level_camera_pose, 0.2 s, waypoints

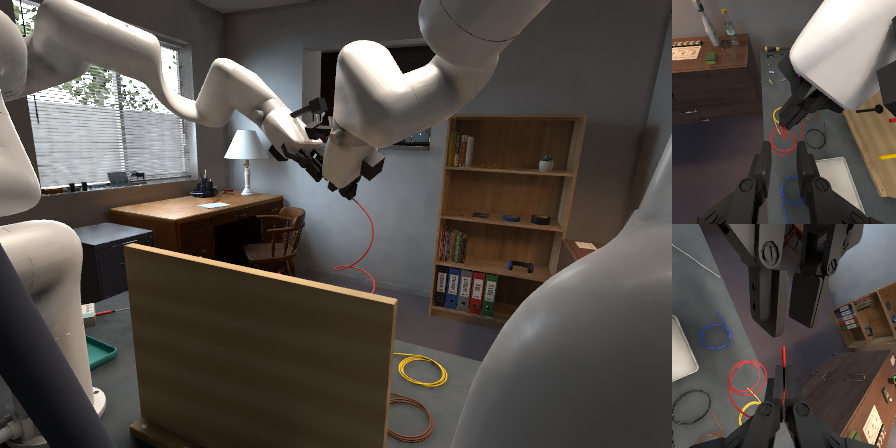R 26 87 698, -3 70 71, 67 -51 54, 2. L -32 57 751, 66 63 -41, -53 0 -85, 27. Camera 1299, 1 23 97, 100 -3 0
R507522425497570571567449554002 L492514438566563459447500415027

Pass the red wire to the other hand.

R507522425497570571567449554000 L494516436566563459447500415023
